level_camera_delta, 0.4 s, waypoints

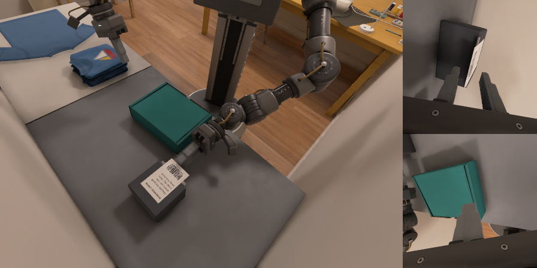R -208 424 571, 32 91 -27, -69 42 59, 0. L -1 543 271, -68 25 -69, -17 -97 -18, 33. Base. Camera 625, 8 82 57, 99 -10 0

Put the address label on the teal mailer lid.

R500500500500500500500 L485505484499499501496 B500500500
